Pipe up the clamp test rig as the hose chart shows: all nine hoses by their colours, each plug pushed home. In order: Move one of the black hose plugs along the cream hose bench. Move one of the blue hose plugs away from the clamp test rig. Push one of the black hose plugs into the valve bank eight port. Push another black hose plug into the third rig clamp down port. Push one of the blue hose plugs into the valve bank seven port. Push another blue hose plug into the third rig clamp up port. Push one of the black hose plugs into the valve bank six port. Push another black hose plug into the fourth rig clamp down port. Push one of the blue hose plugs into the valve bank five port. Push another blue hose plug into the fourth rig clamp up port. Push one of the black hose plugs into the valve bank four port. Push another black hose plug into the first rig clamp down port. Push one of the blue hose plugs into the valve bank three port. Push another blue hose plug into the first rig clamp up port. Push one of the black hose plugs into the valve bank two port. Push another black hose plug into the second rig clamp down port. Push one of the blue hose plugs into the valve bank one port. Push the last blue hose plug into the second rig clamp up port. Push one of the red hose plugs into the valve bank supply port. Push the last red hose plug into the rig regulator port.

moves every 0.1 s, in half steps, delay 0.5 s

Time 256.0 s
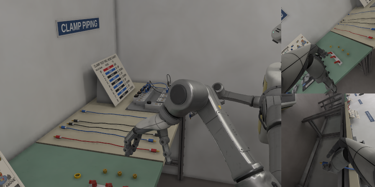C519 R588680659450578536442501418012t515531635i516571636m507547580r489543571e696646619 L506606417500600500589500455104t509510633i525388635m507387635r489387631e577612359

hold
hold
hold
hold
hold
hold
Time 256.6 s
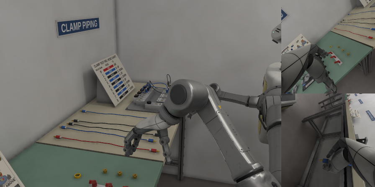C519 R585681662450579536443501418012t515531635i516571636m507547580r489543571e692646621 L506606417500600500589500455104t509510633i525388635m507387635r489387631e577612359

R502500500t501503500i501496500
R502500500502502502500t501506500i501493500
Ri501493500
Rt501505500i501493500
Rt501505500i501493500
Rt500503500
Rt501514495i502485494m500500498r500500499
Rt503528488i505472486m500500496r500500497
Rt505538481i507464479
Rt505537481m500500497r500500497
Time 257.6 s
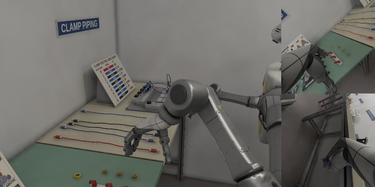C519 R585681662450578537442502419003t516536635i517564636m507547580r489543571e693646620 L506606417500600500589500455104t509510633i525388635m507387635r489387631e577612359

Rt505537482i508464480m500500497r500500497
Rt504537482m500500497r500500497
R502494500t504536482m500500497r500500497
R506472497500502502500t505537482m500500497r500501497
R510444496503502506500t505537482m500500497r500501497
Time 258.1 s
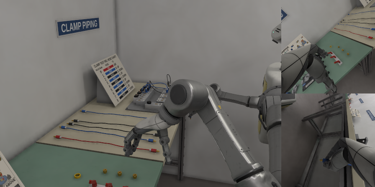C519 R585681662450578538442502419000t517539634i518561636m507547577r489543568e693646620 L506606417500600500589500455104t509510633i525388635m507387635r489387631e577612359

R513420494503504508500t505537482m500500497r500501497
R513404496503506508500t505537482m500500497r500501498
R514396500503504508500t505537482m500501497e523468514
R515394505503502508500t505537482r500502499e515468516
R516396522503498508500t505537482
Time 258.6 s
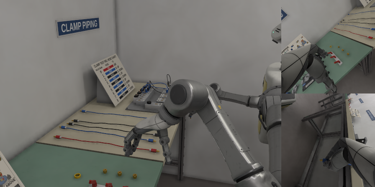C519 R585678661449577538441501419000t517539634i517561636m507547572r489544563e695644621 L506606417500600500589500455104t509510633i525388635m507387635r489387631e577612359

R515400538503494506500t505537482
R512408557503490504500t505537482
R510416569500488502500t504537482
R503420577500486500500t504537482
R493424576500486500500t504537482
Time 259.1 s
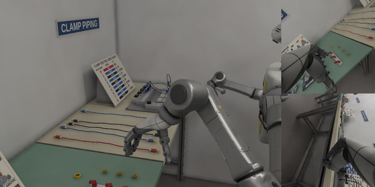C519 R588655662446573543438500421000t517539634i517561636m507548568r489546561e700637624 L506606417500600500589500455104t509510633i525388635m507387635r489387631e577612359

R465436567500490500500t504537482
R434452554500494500500t504537482e401460538
R409470534498498502500t504537482e393476527
R396486518498502502500t504537482e397486516
R392498509500506502500t504537482e402492509
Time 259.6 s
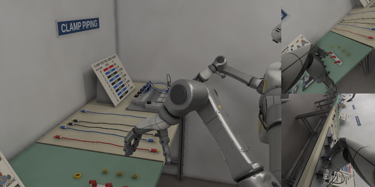C519 R590629679440571537447500415000t517539634i517561636m507548568r489547560e691620637 L506606417500600500589500455104t509510633i525388635m507387635r489387631e577612359

R395506506500506502500t504537482
R413526503t504537482
R437546501500504502500t504537482
R467552500t504537482
R490546500t504537482
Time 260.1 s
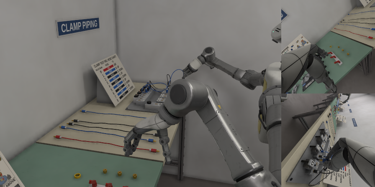C519 R570620690437571533451497413000t517539634i517561636m507548568r489547560e665613643 L506606417500600500589500455104t509510633i525388635m507387635r489387631e577612359

R500530498500500500500t504537482
R502514498t505538481i508463479
Rt505538481
Rt505537481
Rt505537482
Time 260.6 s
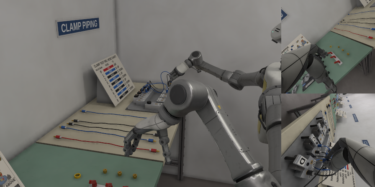C519 R553629691438570534449496414000t517539634i517561636m507548568r489547560e653616642 L506606417500600500589500455104t509510633i525388635m507387635r489387631e577612359

Rt505537482
R502502498t505537482
R502512498t505537481
R502520498500502500500t505537481
R502516500t505537482
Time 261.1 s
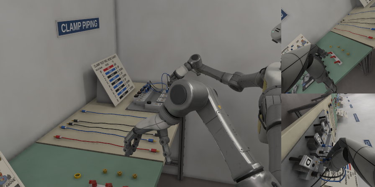C519 R553632691438570534449496414000t517539634i517561636m507548568r489547560e653617642 L506606417500600500589500455104t509510633i525388635m507387635r489387631e578612359

R501508504t505537482
R497500509t505537482
R494498513t505537482
R494498513t505537482
R497498507t505537482
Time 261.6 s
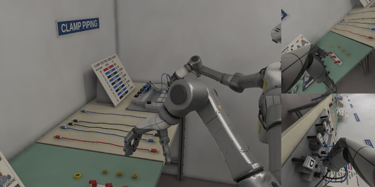C519 R553636691438571534448496415000t517539634i517561636m507548568r489547560e653619641 L506606417500600500589500455104t509510633i525388635m507387635r489387631e577612359

R500502502t505537482
R502504500t505537482
R502508500t505537482
R502510500t505537482
Rt505537482
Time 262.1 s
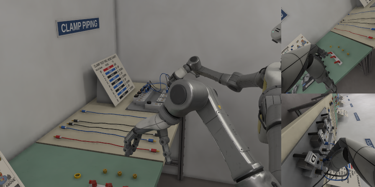C519 R551636694438571534448495415000t517539634i517561636m507548568r489547560e650617641 L506606417500600500589500455104t509510633i525388635m507387635r489387631e577612359

R502504498t505537482
Rt505537482
Rt505537482
Rt505538482
Rt505537482
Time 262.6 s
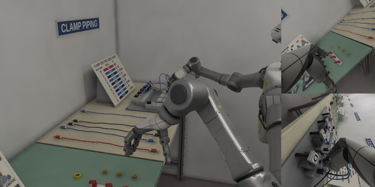C519 R551638694438570534448496415000t517539634i517561636m507548568r489547560e650618641 L506606417500600500589500455104t509510633i525388635m507387635r489387631e577612359

Rt505538481
R502508500t505538481
R500512500t505538481
R500518500t505538481
R500522500t505538481
R500526500t505538481
R498526500t505538481
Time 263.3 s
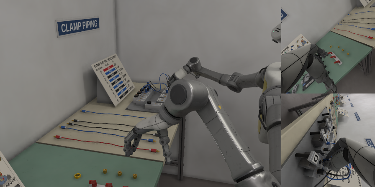C519 R551638694438570535448496415000t517539634i517561636m507548568r489547560e650618641 L506606417500600500589500455104t509510633i525388635m507387635r489387631e577612359

R498520500t505538481
Rt505538481
Rt505538481
Rt505538481
R500510500t505538481
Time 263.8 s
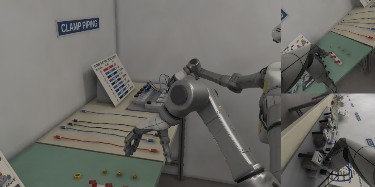C519 R551640694437570535448496415000t517539634i517561636m507548568r489547560e650619640 L506606417500600500589500455104t509510633i525388635m507387635r489387631e577612359

R500502500t505538481
R500498500t505538481
R502494498t505538481
Rt505538482
Rt505538481
Rt505538481
Rt505538481i508462479
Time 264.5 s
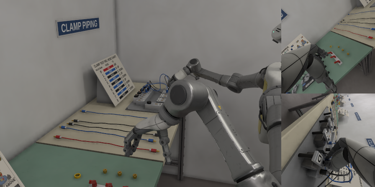C519 R551640694438571534448496415000t517539634i517561636m507548568r489547560e650618641 L506606417500600500589500455104t509510633i525388635m507387635r489387631e577612359

Rt505537483i508463480
R500498498t503527489i505473487m500500502r500499502
R500502498t500508497i501493496m500499508r500497507
Rt499494500i499508499m500499506r500499508
Rt499492500i499510500m500499509r500499506
Rt499492500i499510500r500499505
Ri499505500
Rt500499500i499502500
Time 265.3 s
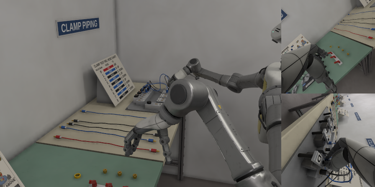C519 R551640694438570534448496415000t516538634i518561636m507548571r489545563e650618641 L506606417500600500589500455104t509510633i525388635m507387635r489387631e577612359

hold
R504498499
R517484491
R533464482
R545438476e548496506
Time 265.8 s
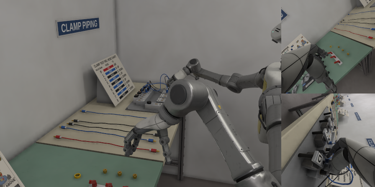C519 R551640694438571534448496415013t515530634i516571635m507547580r489543571e650619641 L506606417500600500589500455104t509510633i525388635m507387635r489387631e577612359

R546420474i500499500e544486509
R533412468498498498500e532474511
R517410458497498494500e517462513
R497428438496496489500e502466510
R481454414493496485500
R468476400493496481500
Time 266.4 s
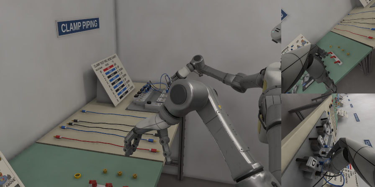C519 R559629690438570535448496415013t515530634i516571635m507547580r489543571e660618642 L506606417500600500589500455104t509510633i525388635m507387635r489387631e577612359

R464484397492494479500
R463490395492494479500
R465492394490494479500e449492499
R465492394490494479500
R463494395492494479500
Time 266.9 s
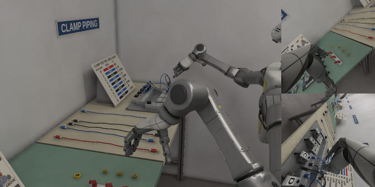C519 R557614671446578531449499414012t515530634i516571635m507547580r489543571e661610644 L506606417500600500589500455104t509510633i525388635m507387635r489387631e577612359

R464496397492494479500
R464498397490494479500
R464498397490494479500
R464500399490494479500e417500476
R466500398491494481500
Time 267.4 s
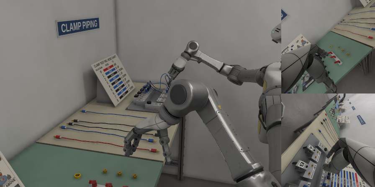C519 R548613643461589523453503412012t515530634i516571635m507547580r489543571e649606644 L506606417500600500589500455104t509510633i525388635m507387635r489387631e577612359

R466502396491494481500
R466506398491494481500
R466516400491494481500
R467528404489494482500
R467538406489496482500
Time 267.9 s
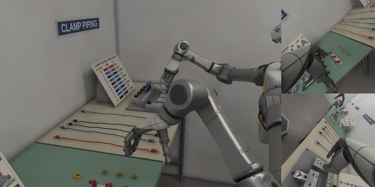C519 R539614616478596515458504409012t515530634i516571635m507547580r489543571e629605640 L506606417500600500589500455104t509510633i525388635m507387635r489387631e577612359

R468548410491496483500
R471554414491496485500
R473556415491494485500e448534444
R471558416491494485500e449534440
R472554422492496487500e453530441
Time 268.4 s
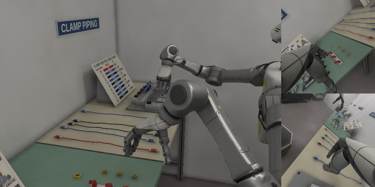C519 R530620589496600506464504407012t515530634i516571635m507547580r489543571e610606630 L506606417500600500589500455104t509510633i525388635m507387635r489387631e577612359

R477548429492498489500
R484538444494498491500
R489530459495498493500
R494516475
R498508488
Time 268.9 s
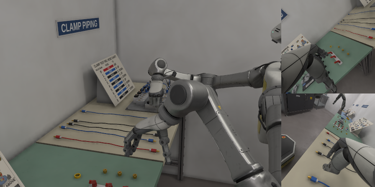C519 R522635566510599499468502405012t515530634i516571635m507547580r489543571e597614615 L506606417500600500589500455104t509510633i525388635m507387635r489387631e577612359

R502500498500500500500
hold
R502498502
hold
hold
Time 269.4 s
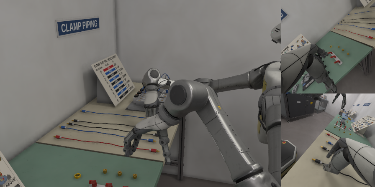C519 R519642556516599495470500405012t515530634i516571635m507547580r489543571e592617608 L506606417500600500589500455104t509510633i525388635m507387635r489387631e577612359

hold
hold
R504498501
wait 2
R502512502500494500500t500501500
R500524500500488500500t501504500i501496500
R500530500498488500500t501505500
R500528498498492500500i500496500
R502522500500496502500t501504500i500496500
R506514499t501504500i500496500
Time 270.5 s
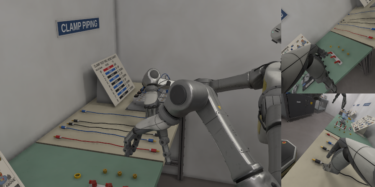C519 R519642556517598495470500405012t515530634i516571635m507547580r489543571e591617608 L506606417500600500589500455104t509510633i525388635m507387635r489387631e577612359

R518508499t500508498i501492498m500500499r500500499
R532502495t500499500i500499500m499500500r500500501
R547500490500502500500t500501499i500498499r500501500
R558498486t500504499i501496499m500500499r500500498
R565498487500504498500t500506499m500500497r500500497
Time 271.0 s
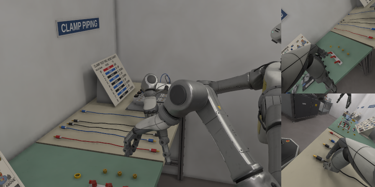C519 R518650556517599496478500403003t516536634i517565635m507547580r489543571e591619606 L506606417500600500589500455104t509510633i525388635m507387635r489387631e577612359

R566498484498506498500t500505499r500500497
R562500485498506498500t500504499m500500497r500501497e537530516
R555500488t500504499i500496499e530526511
R541500491500502498500t500504499m500500498r500500498
R529500493500502498500t500504499m500500498
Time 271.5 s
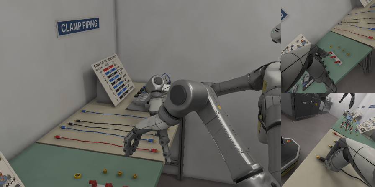C519 R529650553516599496476500403000t517540633i518560634m507547579r489544570e599625611 L506606417500600500589500455104t509510633i525388635m507387635r489387631e577612359

R516498497t500504499i501496499m500500498r500500498
R508498501t500504499m500500497r500501498
Rt500501500i500501500
Rt499500500i499501500m500500499
Rt499495501i499505501m500500507r500498507
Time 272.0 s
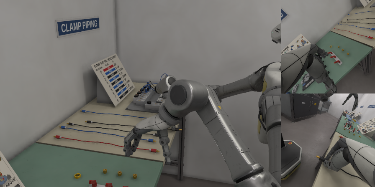C519 R542650550516599495472500404000t517541633i518559634m507547575r489544566e607630615 L506606417500600500589500455104t509510633i525388635m507387635r489387631e577612359

R502498500
Ri499504501
Rm500500502
R502498500503502495500t499495500i499505500m500500501
R500498500508502486500t499492500i499508500m500500501
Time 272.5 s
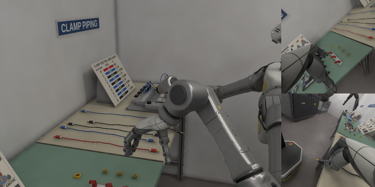C519 R543650550517598495472500404000t517543633i518558634m507547572r489545564e608630616 L506606417500600500589500455104t509510633i525388635m507387635r489387631e577612359

R500502498513502480500
R504508497514502477500
R508510497514502477500
R511512496514504475500
R510512496514504477500
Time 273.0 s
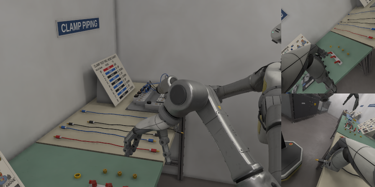C519 R543650550520598497471502404003t516536634i517565635m507547580r489543571e606629615 L506606417500600500589500455104t509510633i525388635m507387635r489387631e577612359

R507510495514502477500
R506506497511500482500
hold
R502500500502500498500
hold
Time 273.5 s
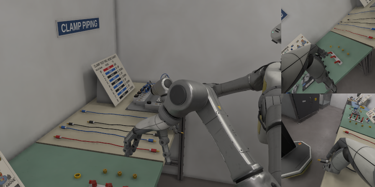C519 R545653549541591508471520406012t515531634i516570635m507547580r489543571e598624611 L506606417500600500589500455104t509510633i525388635m507387635r489387631e577612359

hold
hold
Rt500503500i500497500
R502500502500502500500t501504500i501496500
Rt501504500
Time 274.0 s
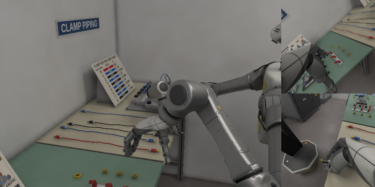C519 R546654549550586513474529408012t515531634i516570635m507547580r489543571e595623608 L506606417500600500589500455104t509510633i525388635m507387635r489387631e577612359

Rt500503500i500496500
Rt501503500i500496500
Rt500503500i500496500
R504498501t500503500i500496500
Rt500505498i501494498
Rt502519493i504481492m500500497r500501498
Rt503531486i506470484r500500497
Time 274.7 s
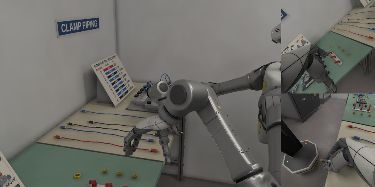C519 R546654549550585513473529408005t516535634i517565635m507547580r489543571e595623608 L506606417500600500589500455104t509510633i525388635m507387635r489387631e577612359

Rt504535483i506467482m500500496r500500497
Rt504534483m500500497r500500497
R502494500t504534484m500500497r500500497
R504474501497496509500t504534484m500500497r500500497
R506450501495494519500t504533484m500500497r500501497
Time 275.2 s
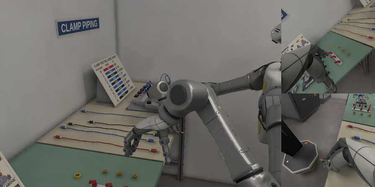C519 R546654549550585513473529408000t516538633i519561635m507547579r489544570e596623609 L506606417500600500589500455104t509510633i525388635m507387635r489387631e577612359

R508428501495492527500t504534483m500500497r500501497
R508416501493492532500t504534483m500500497r500501497e508476523
R509408503494490534500t504534484m500500497r500501497e508476521
R509406503492490534500t504533484m500500497
R509406503492488536500t504533484m500501497r500501499
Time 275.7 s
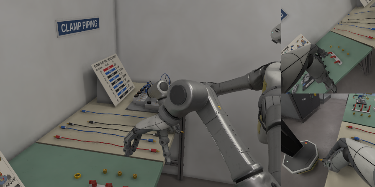C519 R546651549546588513474527408000t517539633i518561635m507547574r489544565e596621611 L506607417500600500589500455104t509510633i525388635m507387635r489387631e577612359

R511408502492488536500t504533484r500501499
R513404502494490534500t504534484
R513400504494490534500t504534484
R516396507494488534500t504533484
R522392510496488533500t504533484e500460514
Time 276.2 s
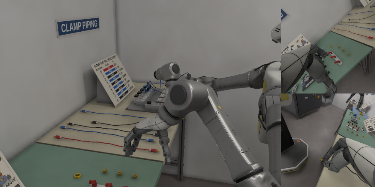C519 R546629549517598510475514404000t517539633i518561635m507548569r489545561e599614617 L506606417500600500589500455104t509510633i525388635m507387635r489387631e577612359

R527390514497490529500t504533484
R529392515501492526500t504534484
R531392517502492524500t504534484
R534392518502492522500t504534484
R534392518502492522500t504533484e499440506
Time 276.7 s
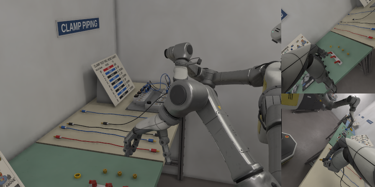C519 R548602550484599504483501401000t517539633i518561635m507549568r489546560e600603623 L506606417500600500589500455104t509510633i525388635m507387635r489387631e577612359

R534394518502492522500t504533484
R532394519502492522500t504534484
R532396521502494524500t504534484
R538406532502496524500t504534484
R542428545502500522500t504533484e530472521
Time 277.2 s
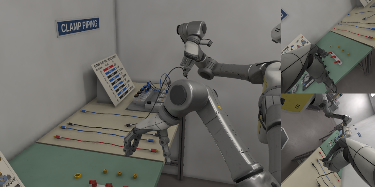C519 R554573554461592503491499400000t517539633i518561635m507549568r489546560e600587626 L506606417500600500589500455104t509510633i525388635m507387635r489387631e577612359

R537488559500508514500t504533484e542518531
R528550566501516504500t504534484
R522584569500520498500t504534484
R520590566499520496500t504534484
R519590562499520496500t504533483e572584530
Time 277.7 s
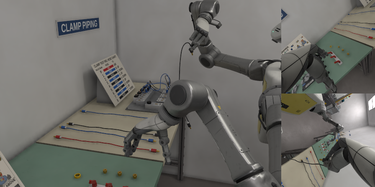C519 R561549559444583502496499400000t517539633i518561635m507549568r489546560e603573628 L506607417500600500589500455104t509510633i525388635m507387635r489387631e578612359

R519592560499520494500t504533483e573582522
R519592560499520494500t504534484e578580517
R519590562499520494500t504533484e583576512
R519590562499520494500t504533484e587576507
R519590562499520496500t504533484e585572499
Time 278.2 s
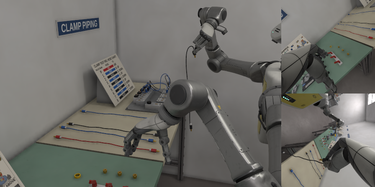C519 R568562577441580510482499402000t517539633i518561635m507549568r489546560e623591640 L506606417500600500589500455104t509510633i525388635m507387635r489387631e577612359

R519590560499522496500t504533484e584570493
R519590560499522494500t504533484e581566488
R519590562501520494500t504533484e580562482
R517586562501522496500t504533484
R516574566502528498500t504533484
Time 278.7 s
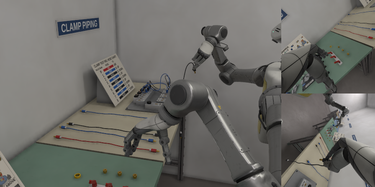C519 R573587594447583519464498407000t517539633i518561635m507549568r489546560e646612642 L506606417500600500589500455104t509510633i525388635m507387635r489387631e577612359

R514560571502534500500t504533484
R510536569505536503500t504533484
R507516562507538505500t504533484
R504500556509538505500t504533484
R501492555509538505500t504533484
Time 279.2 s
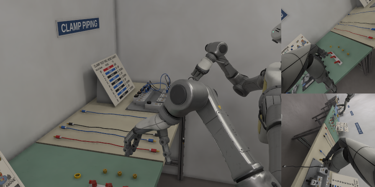C519 R577611611455585528446499416000t517539633i518561635m507549568r489546560e667628638 L506606417500600500589500455104t509510633i525388635m507387635r489387631e577612359

R495488556509538507500t504533484
R488486557509538507500t504533484
R468486560509536507500t505533484
R448488564509532507500t505533484
R423494558509524507500t505533484
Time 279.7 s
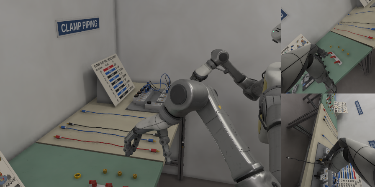C519 R579618629465582545422501438000t517539633i518561635m507549568r489546560e677629636 L506606417500600500589500455104t509510633i525388635m507387635r489387631e577612359

R405498547509512507500t505533484
R395500539507504505500t505533484
R392502533507500505500t505533484
R392502533507500505500t505533484
R394502533t505533484
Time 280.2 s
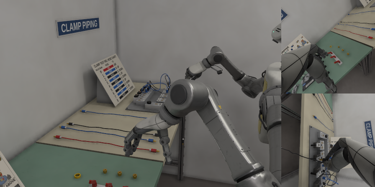C519 R572616646478577560406501465000t517539633i518561635m507549568r489546560e669625638 L506606417500600500589500455104t509510633i525388635m507387635r489387631e577612359

R392502533507498503500t505533484
R392504531507498505500t505533484
R392506531507498505500t505533484
R396510530507500505500t505533484
R413526525t505533484
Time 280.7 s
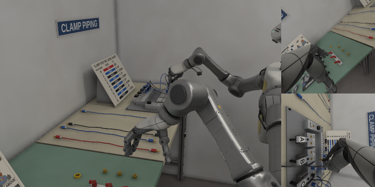C519 R547617656479574565405500469000t517539633i518561635m507549568r489546560e651625638 L506606417500600500589500455104t509510633i525388635m507387635r489387631e577612359

R438544515t505533484
R467548508503498504500t505533484
R488542502t505533484
R498526498t505533484
R500510498t505533484
